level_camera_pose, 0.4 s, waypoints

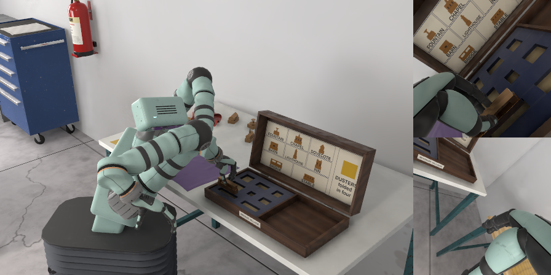R -160 769 1037, 0 100 0, 100 0 -10, 81, tips 13 -10 103, 18 89 104, 3 90 105. L 56 865 1439, 0 100 1, -76 1 -65, 11, tips 13 -26 104, 18 -49 105, 3 -50 105. Base. Camera 953, -1 43 90, 100 3 0
R460692509500600500600500490081t500500500i500500500m500500500 L514716610500600501424501435011t500500500i500500500m500500500 B500500500

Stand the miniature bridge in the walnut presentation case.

L514718609500600501424501435000t501485495i499510496m501505498 B500500499
